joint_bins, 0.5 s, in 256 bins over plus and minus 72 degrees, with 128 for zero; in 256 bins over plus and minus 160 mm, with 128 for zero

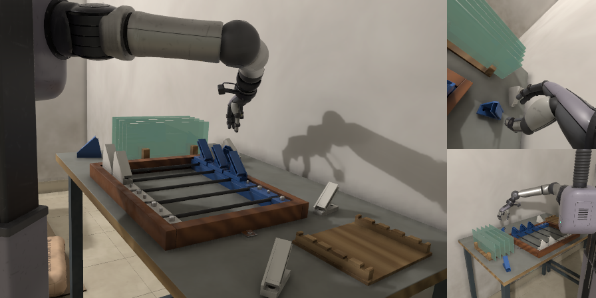R joints 104 89 66 94 -76 -44 -28, 479 -396 927, 3 -3 -100, 91 42 2, 38, tips 13 14 104, 20 65 106, 6 64 105, -8 34 55. Torso joints 785. Base. Camera -670 -551 1113, 96 15 -22, 17 -98 7

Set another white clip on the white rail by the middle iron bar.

127 104 121 116 90 135 220 119 128 128 128 128 128 128 128 128 128 128 128 128 128 128 128 128
